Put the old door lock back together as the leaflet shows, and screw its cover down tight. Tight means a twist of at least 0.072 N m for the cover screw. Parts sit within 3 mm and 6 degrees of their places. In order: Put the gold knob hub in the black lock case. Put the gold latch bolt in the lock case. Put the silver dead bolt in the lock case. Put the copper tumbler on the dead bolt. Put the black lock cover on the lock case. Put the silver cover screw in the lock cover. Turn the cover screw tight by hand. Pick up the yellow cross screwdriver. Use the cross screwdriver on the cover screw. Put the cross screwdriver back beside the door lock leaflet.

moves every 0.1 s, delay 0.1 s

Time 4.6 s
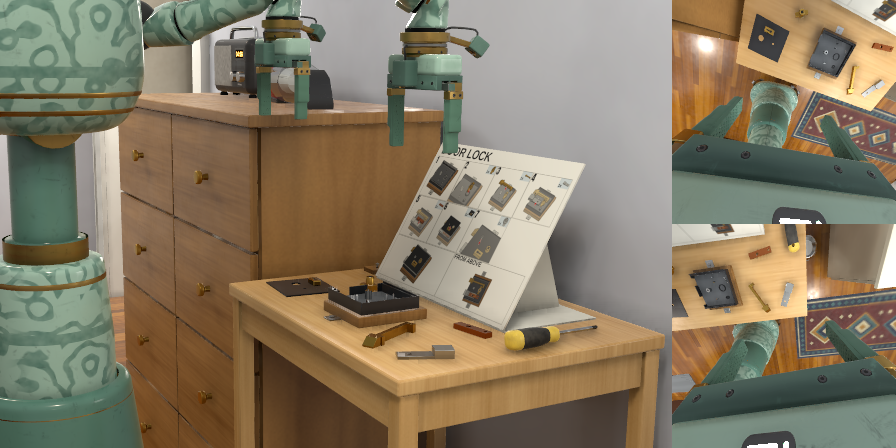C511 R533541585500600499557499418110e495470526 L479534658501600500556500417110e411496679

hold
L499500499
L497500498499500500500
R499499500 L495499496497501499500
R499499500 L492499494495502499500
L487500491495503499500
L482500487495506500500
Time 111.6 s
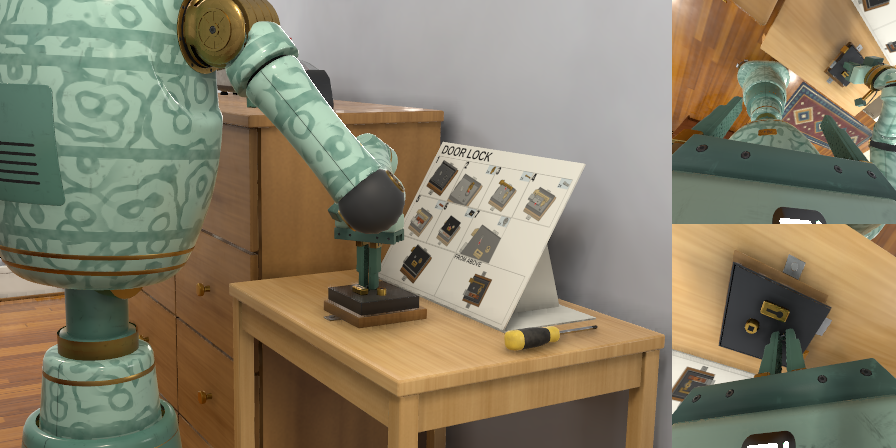C511 R517607647501600500415501552008e514558575 L453534683508598482576482437110e393515725

R499500500500555500500e493506501
R499500500500555501500
R499500500500554501500e494506501
R499500500500554500500
R499500500500554500500e492506501
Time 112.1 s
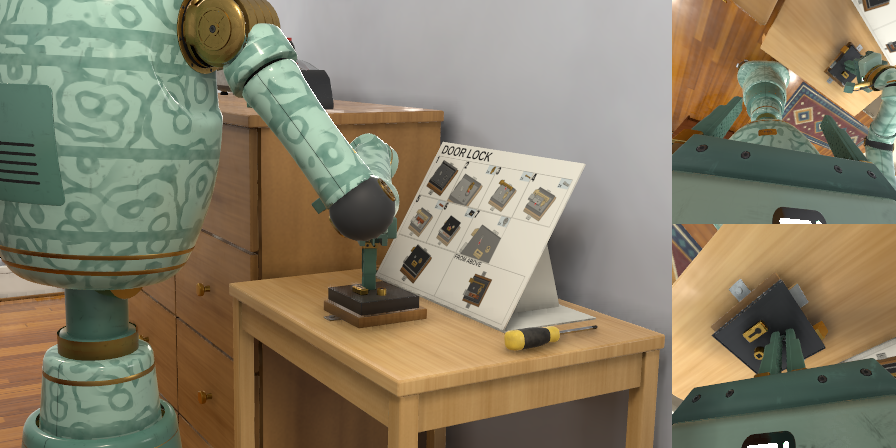C511 R517607647501600500510500599008e511561576 L453534683508598482576482437110e393515725

R499500500500555500500
R499500500500555500500e492506502
R499500500500554500500
R499500501500554500500e492506502
R499500501500555500500
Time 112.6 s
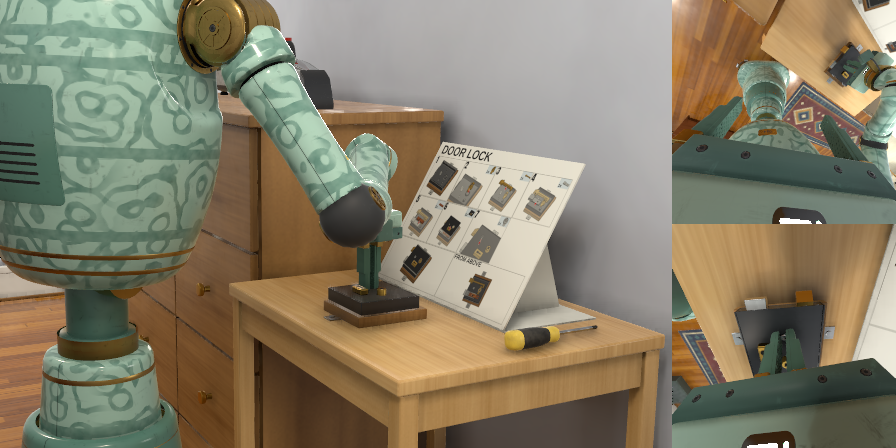C511 R517607647501600499586499552008e508563576 L453534683508598482576482437110e393515725

R499500501501555500500e491507502
R499500501501554501500e489507502
R499500501501554501500
R499500501500554500500e490506503
R499500501500554500500
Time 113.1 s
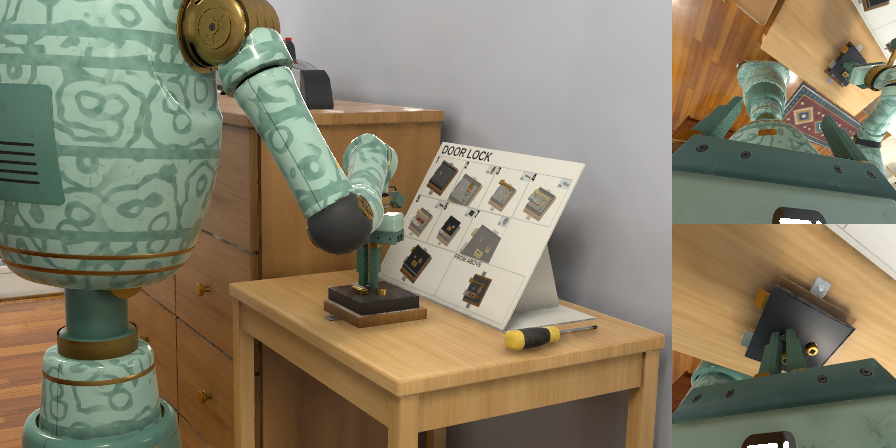C511 R517607647501600500588499453008e504566577 L453534683508598482576482437110e393515725

R499500501501555500500e489507504
R499500501501554500500
R499499501501554500500e488507505
R499500501501554501500
R499499501501554501500e487507506
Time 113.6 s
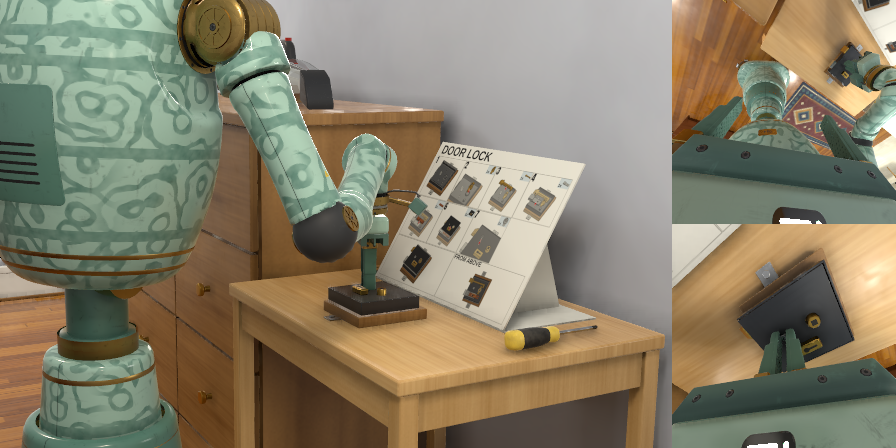C511 R517607647501600499506499400008e498569579 L453534683508598482576482437110e393515725

R499499501500551500500
R499499501500532500500
hold
hold
hold
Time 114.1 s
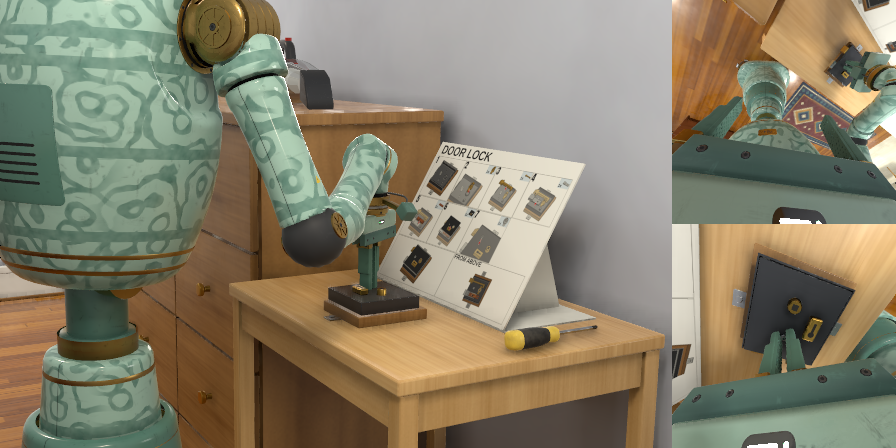C511 R517607647501600499449500414008e494571581 L453534683508598482576482437110e393515725

R499499501501499500510
R499499501501494500504e498501501
R500499500500475500500
R500500499500456500500e509495496
R500500499500447500500
R500500499500446500500e511494495
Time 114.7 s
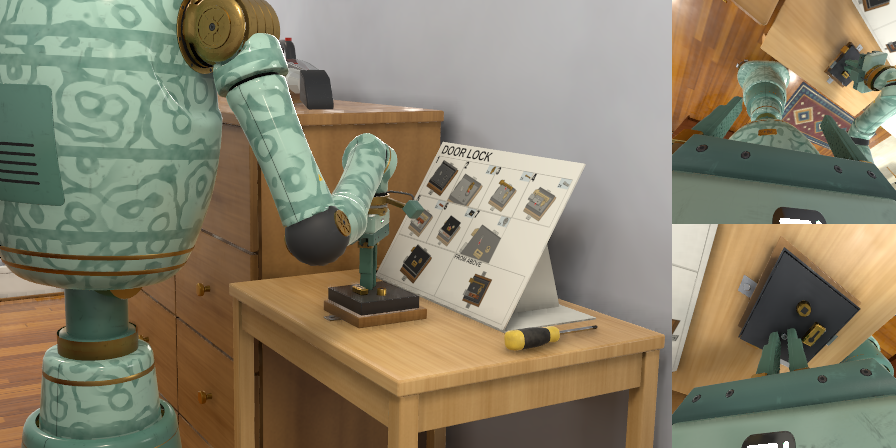C511 R516607647501600500492500400012e497569580 L453534683508598482576482437110e393515725

R500499500500446500500
R500499500500446500500e509495497
R500499500500446500500
R500500500500446500500
R500500499500446500500e507495497
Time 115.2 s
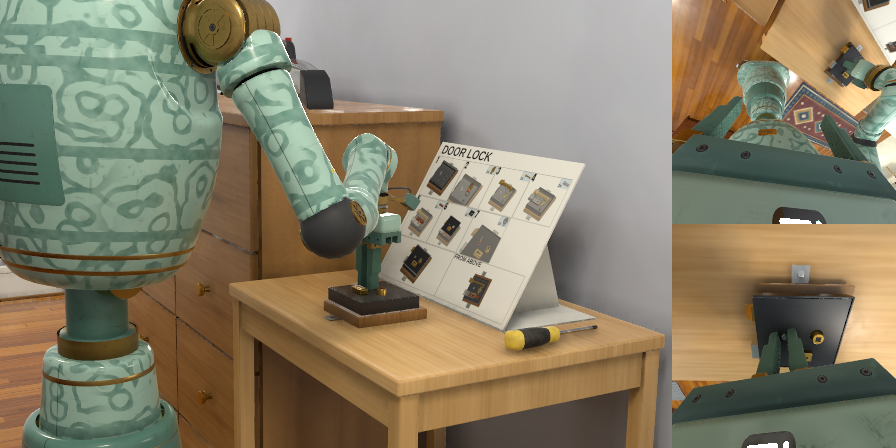C511 R516607647501600500581499441012e503566578 L453534683508598482576482437110e393515725

R500500499500447500500
R500499500500446500500e507495497
R500499500500446500500
R499500500500446500500e506496498
R499500500500446500500
